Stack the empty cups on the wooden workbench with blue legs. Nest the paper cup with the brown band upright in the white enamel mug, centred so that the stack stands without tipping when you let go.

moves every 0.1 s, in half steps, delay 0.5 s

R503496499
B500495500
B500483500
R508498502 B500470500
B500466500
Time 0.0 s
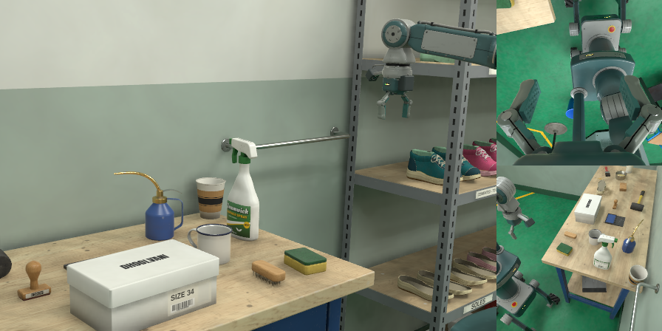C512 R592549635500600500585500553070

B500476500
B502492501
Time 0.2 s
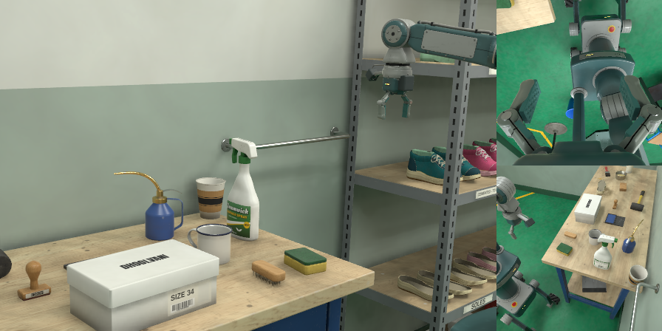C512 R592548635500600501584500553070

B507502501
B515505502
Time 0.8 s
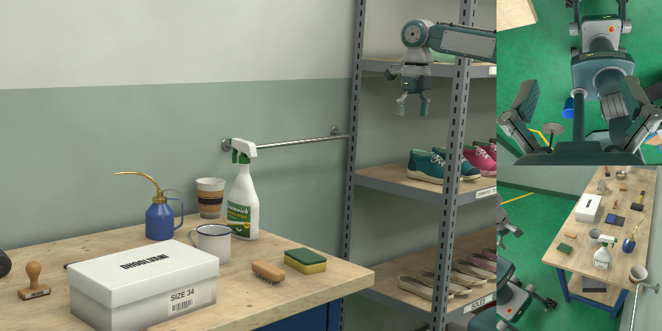C512 R603548643499600500584500554070

B553499509
B558499509
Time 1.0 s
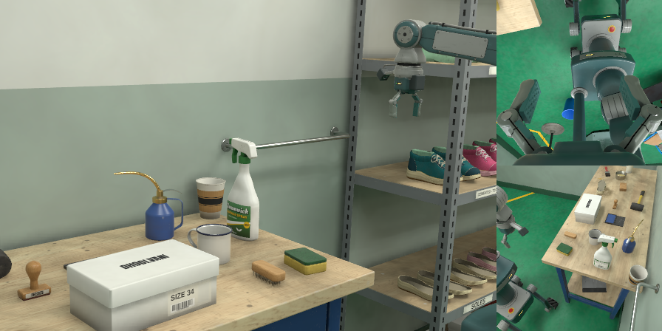C512 R597549647500600501584500554070

B564500510
B567500511
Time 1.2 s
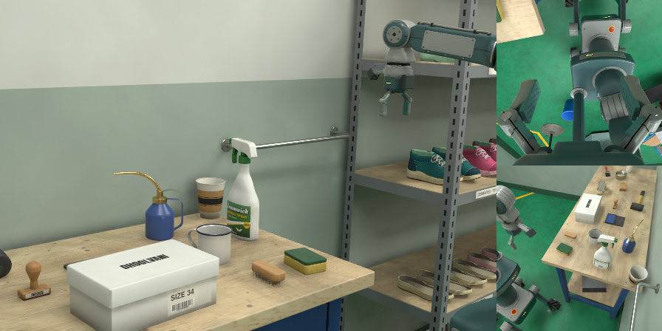C512 R592549654500600501583500555070

B569500511
B570500511
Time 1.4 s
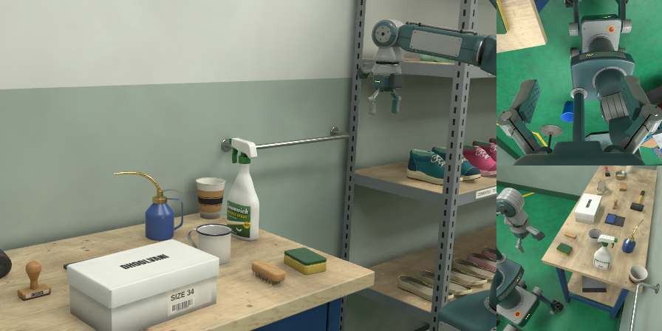C512 R585549663500600501583500556070

B571500511
B570500511
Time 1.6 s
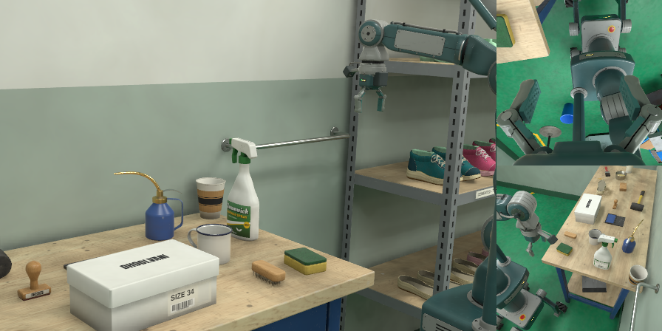C512 R579549670500600500582500557070

B569500511
B566500511
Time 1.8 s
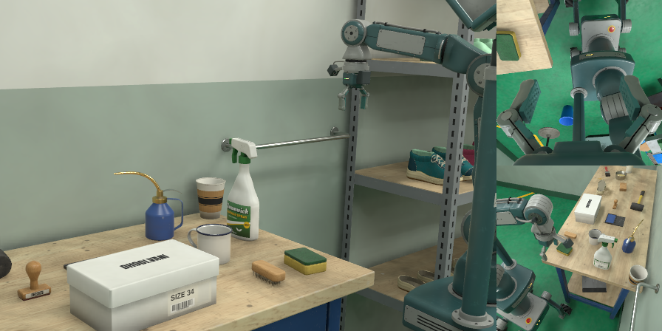C512 R569549681500600500581500559070

B561500510
B557500509
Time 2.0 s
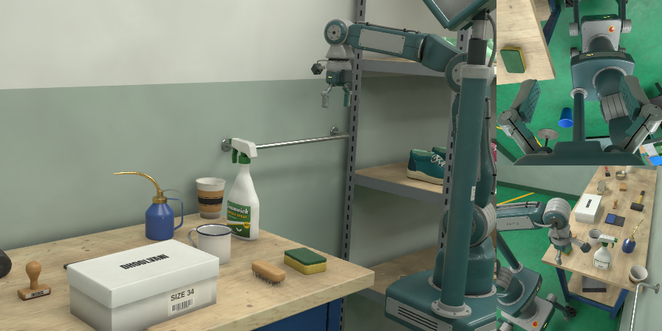C512 R559549692500600500580500560070

B552500508
B545500507
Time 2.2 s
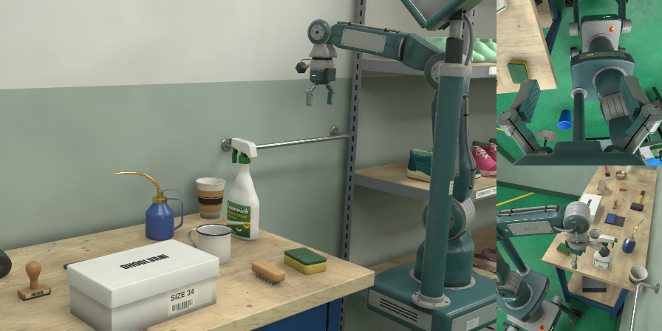C512 R549549703500600500579500561070

B538499506
B531499505
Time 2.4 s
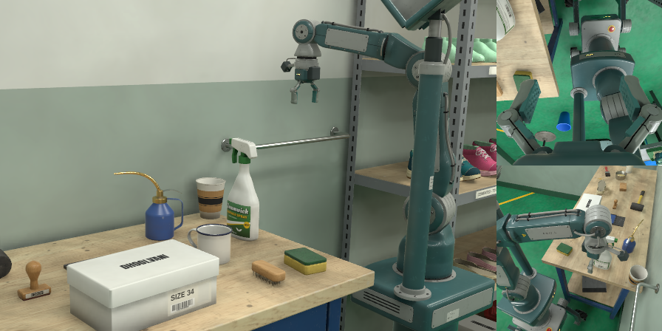C512 R540549713500600500578500562070

B523500504
B513500502
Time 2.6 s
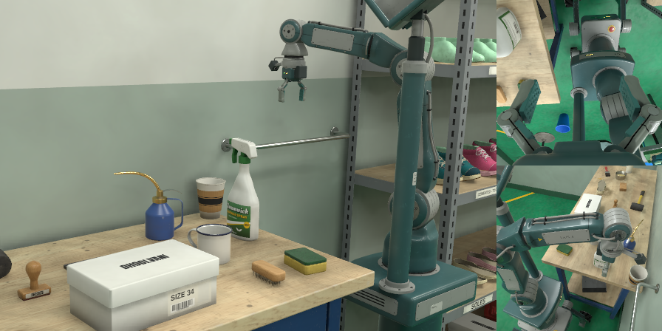C512 R530549722500600500577500564070

B505500501
hold
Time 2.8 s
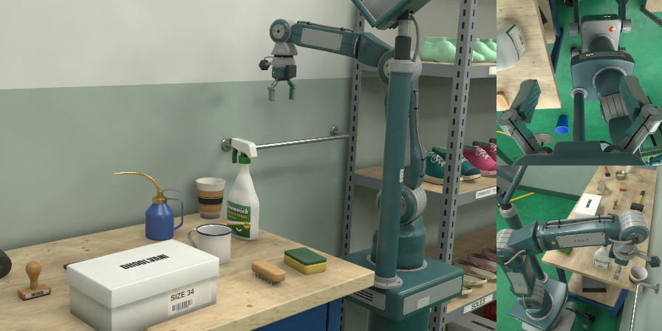C512 R526549726500600500577500564070

hold
hold
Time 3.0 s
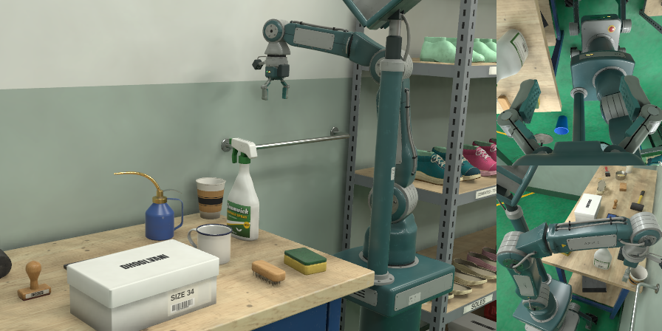C512 R522549730500600500576500565070

hold
R494508494500494500500
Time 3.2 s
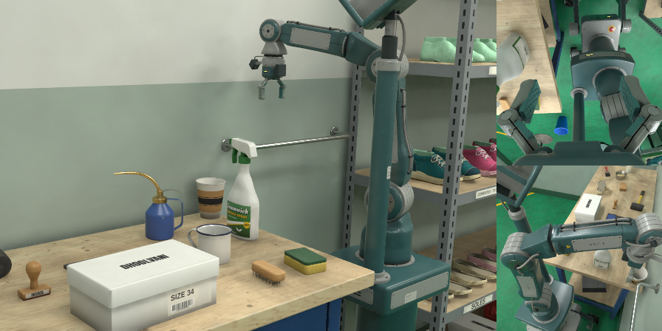C512 R521549731500600500576500565070

R481522484503486499500
R465538473503478499500
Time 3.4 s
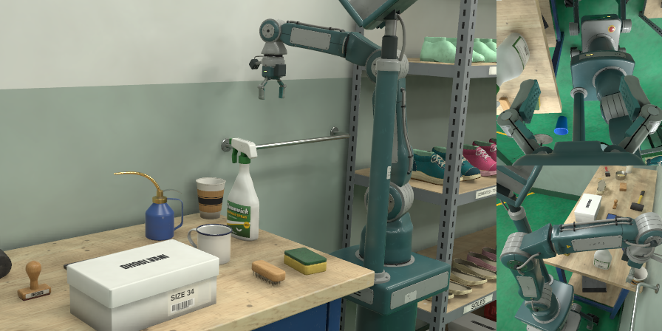C512 R521549731500600500576500565070

R452550463503472499500
R443554458504468498500
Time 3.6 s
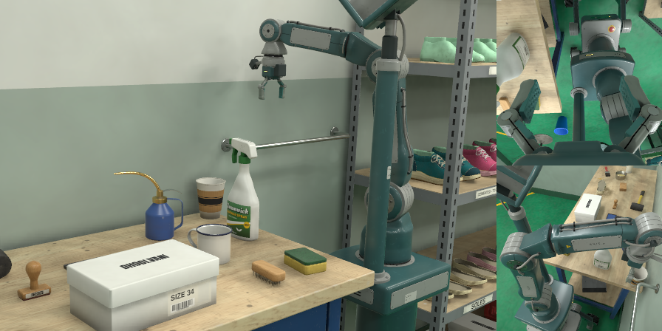C512 R521549731500600500576500565070

R440554456505466499500
R440554456505466499500
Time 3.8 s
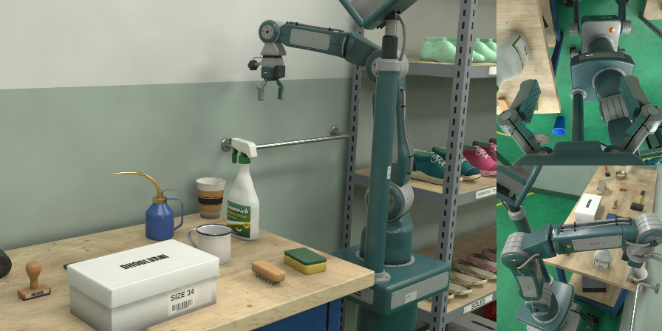C512 R519551729500600501573499568070

R442556457504466498500
R446558462503466499500
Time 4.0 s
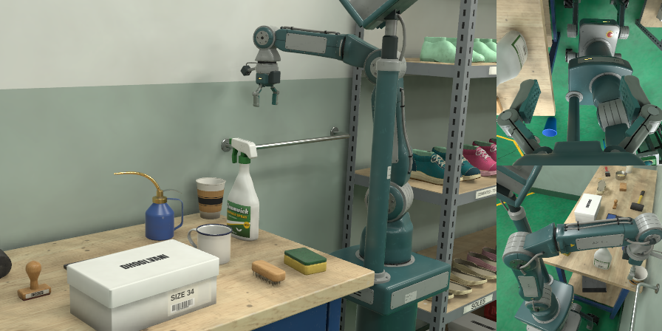C512 R514557725501600502566498575070

R449562464503466499500
R453566466503466499500
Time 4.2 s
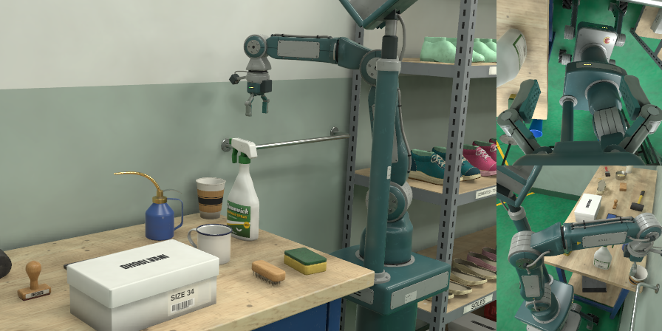C512 R507563721501600504555496583070

R456572468505466499500
R463572472504468500500
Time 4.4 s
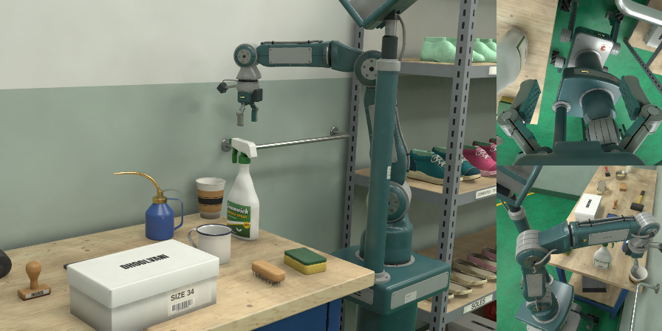C512 R498571715502600507541493591070

R468568475503470499500
R480548483503478499500
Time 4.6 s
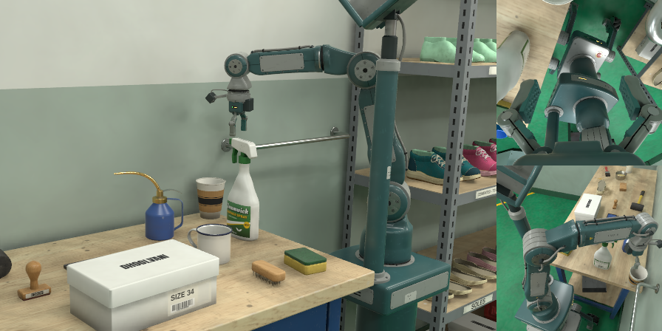C512 R494576712502600508533492594070

R488530489502486501500
R498510496
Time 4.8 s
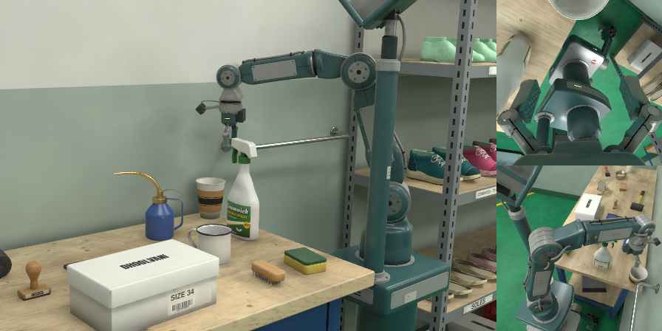C512 R488587707502599511517489598070

R501500498
hold
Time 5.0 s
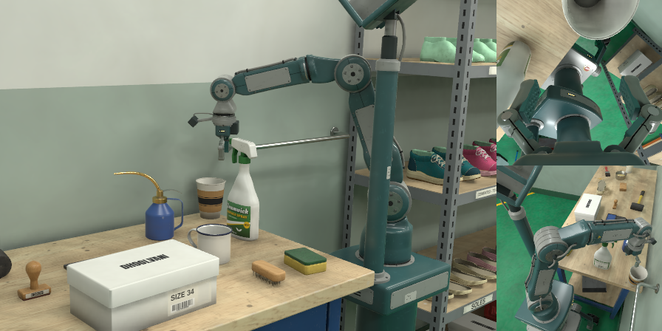C512 R484594705501599512506488599070

R503496499500500500500
R502496501500500500462
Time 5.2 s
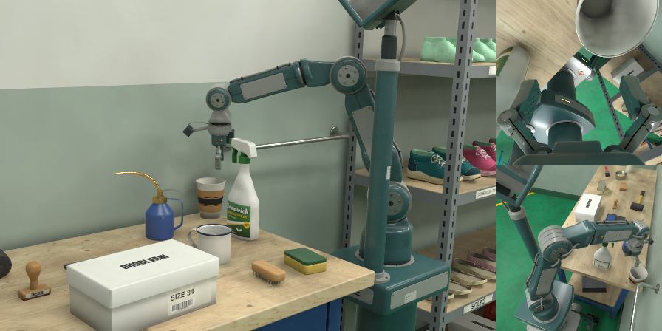C512 R483597704500599512502488599070

R488500505
R475506507
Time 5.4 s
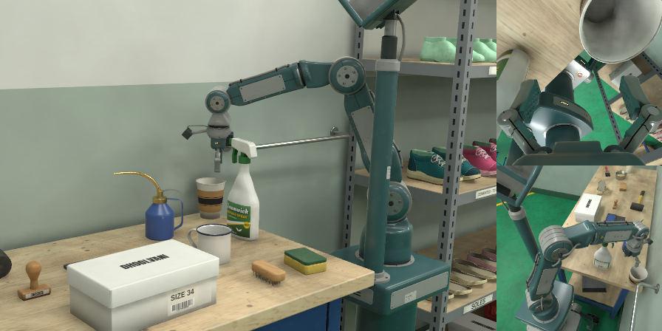C512 R483597704500599512503488599070

R472524509
R476540509
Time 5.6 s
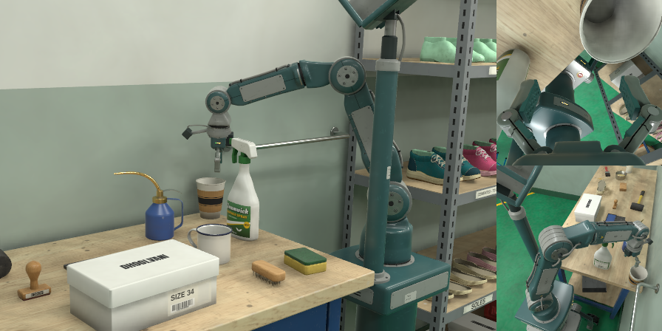C512 R483597704500599512503488599070

R488552509
R498552508
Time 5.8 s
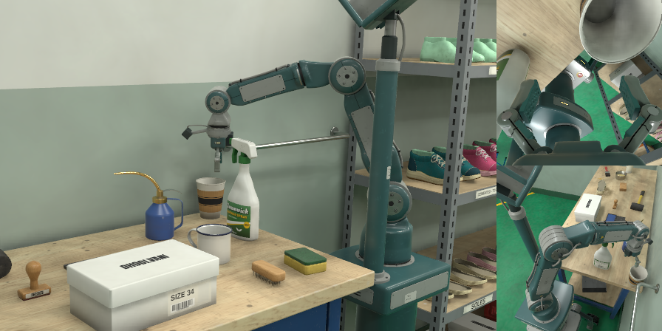C512 R482597704500599512503488599063

R503540506
R502524504
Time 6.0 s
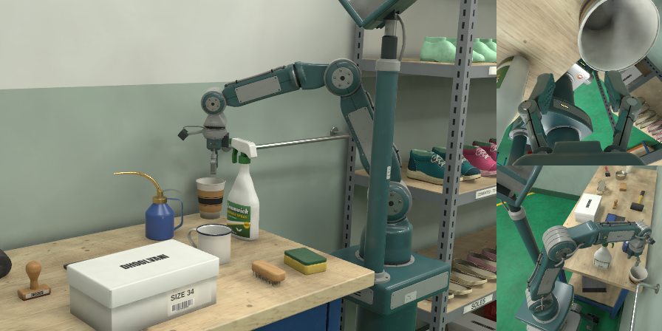C512 R478601706500599512503488599031

R504508500
hold
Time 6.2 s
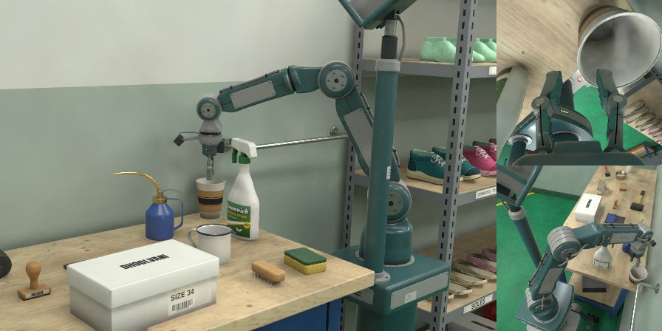C512 R476607706501599512503488599032

R503496499
hold
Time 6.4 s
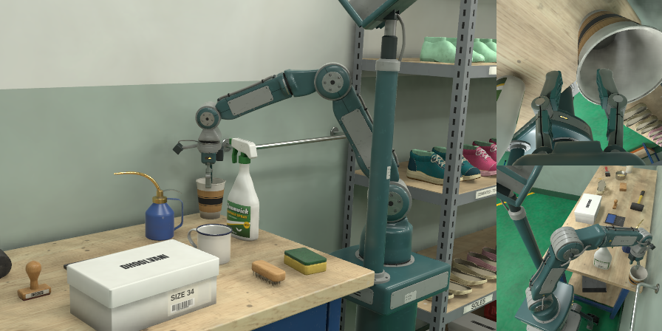C512 R476611707500599512503488599032

hold
hold
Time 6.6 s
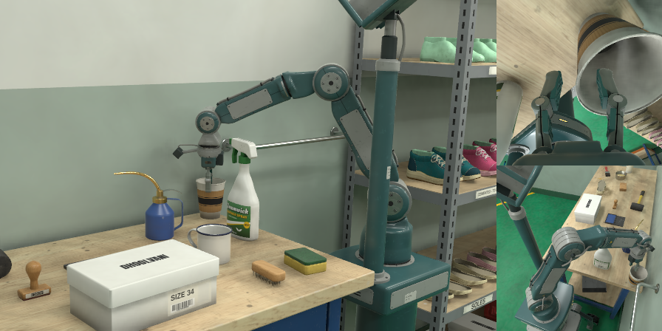C512 R476612707500599512503488599032

R504494500
R504492500
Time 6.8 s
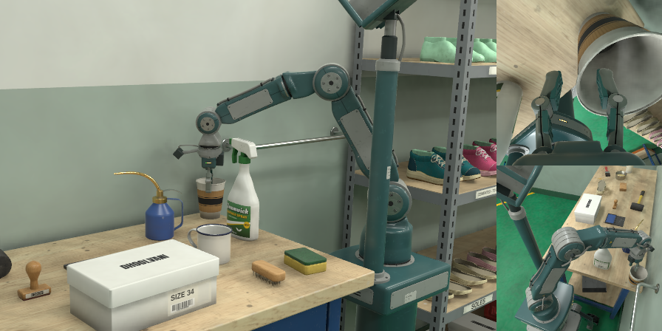C512 R476612707500599512503488599032

hold
hold
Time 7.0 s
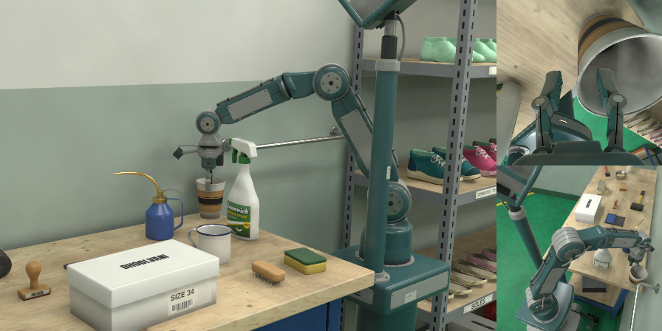C512 R476612707500599512503488599032

hold
R503496499500500500468
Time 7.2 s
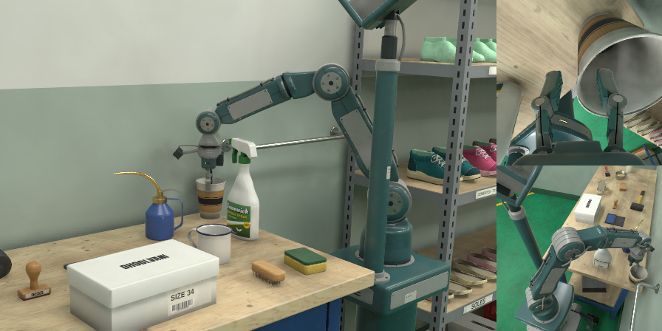C512 R476612707500599512503488599032

hold
hold
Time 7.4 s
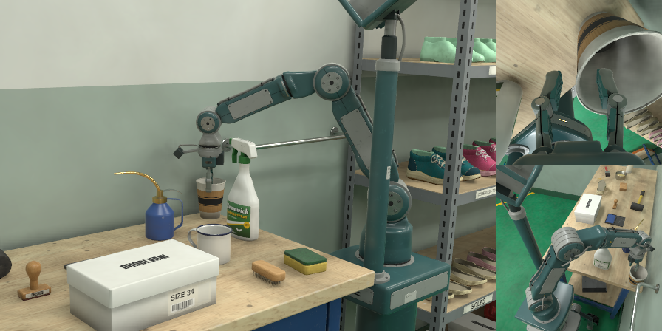C512 R476611707500599512503488599032

hold
hold
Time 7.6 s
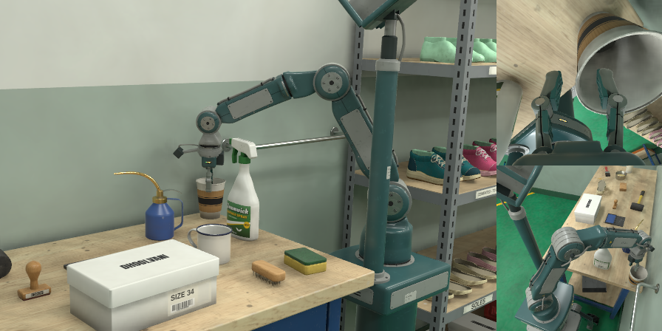C512 R476611707500599512503488599032

hold
R505492499
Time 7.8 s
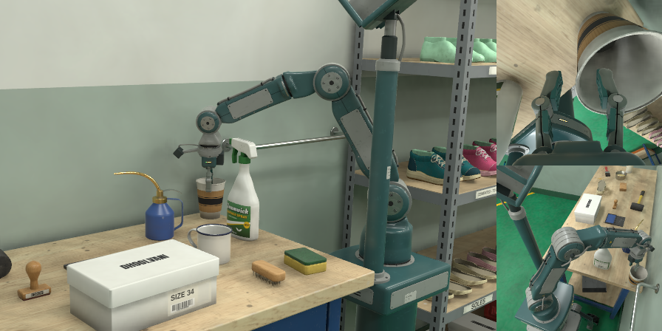C512 R476611707500599512503488599015

R510476499
R513454494
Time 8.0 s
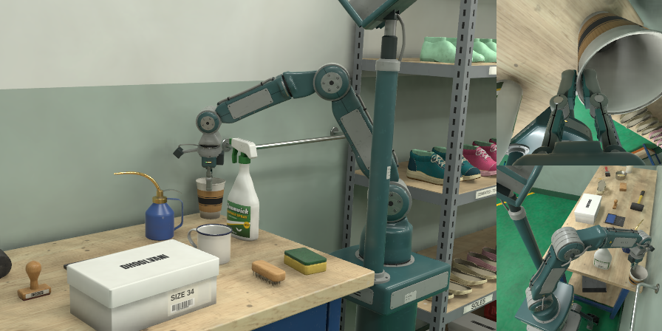C512 R476611707500599512503488599004

R512424484
R508406470500492500500
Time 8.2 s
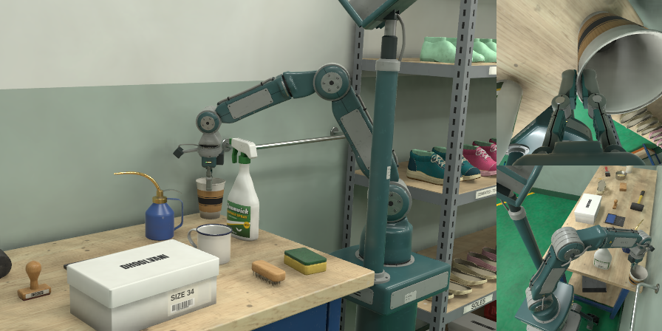C512 R476611707500599512503488599004

R501406459500478500500
R493416452500468500500
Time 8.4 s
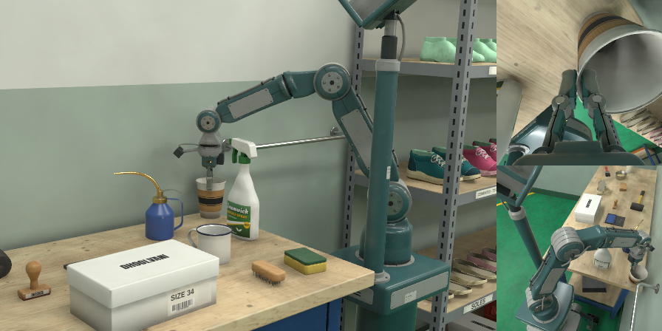C512 R477610707500599512502488599004

R490420446500462500500
R490424441498462499500
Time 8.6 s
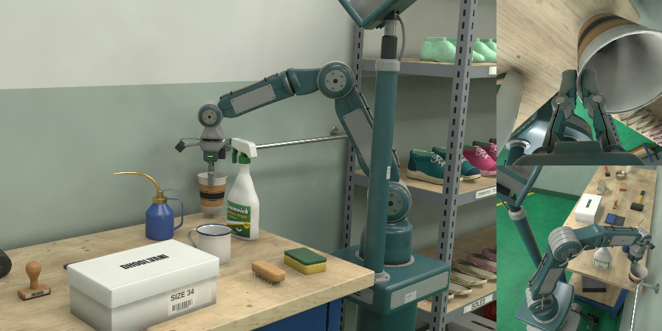C512 R478600705500599512502488599004

R488428437500462500500
R485432434500462500500
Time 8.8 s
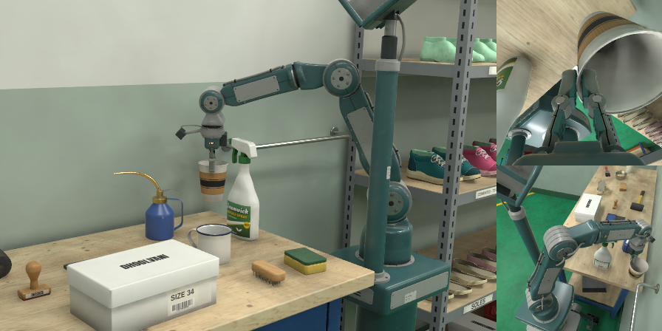C512 R478590700499599512492488599004

R487436427500462500500
R489442424500462500500
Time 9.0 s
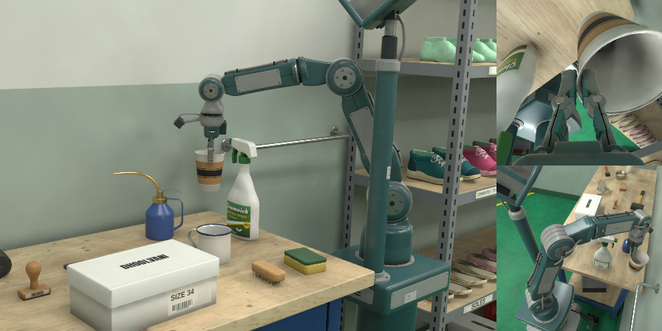C512 R476582694497599512478488597004

R489448420500460500500
R491454416498460499500
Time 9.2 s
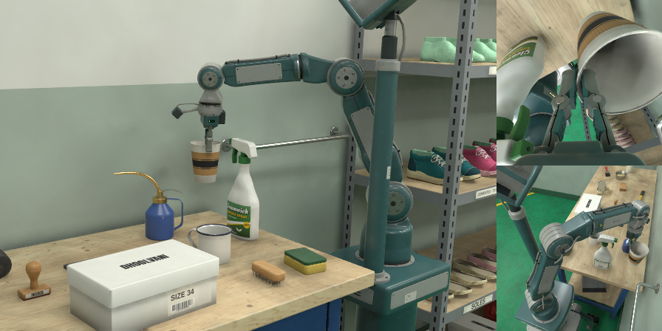C512 R475574687496599512464488593002

R497464413497462501500
R504476410499466502500
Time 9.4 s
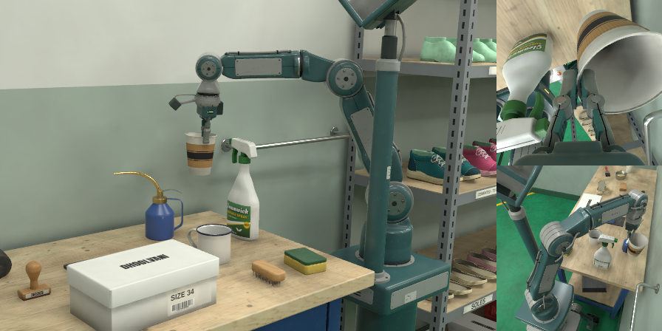C512 R474569681495599511455488588002

R512490403500472500500
R522508399500482500500
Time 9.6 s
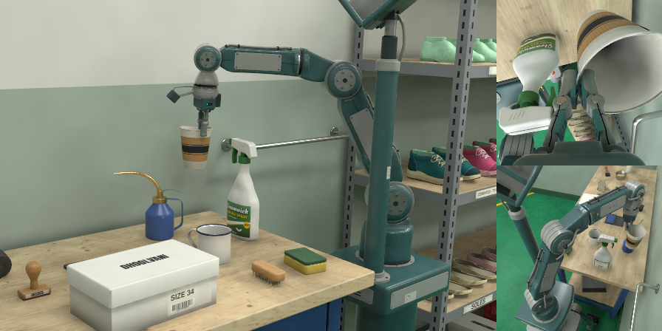C512 R472563670493599510439488578002

R534528409500492500500
R545546418
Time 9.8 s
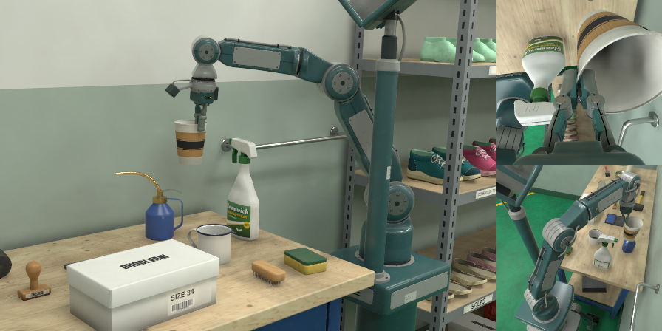C512 R471560663492599509431488571002

R553562429
R556568443
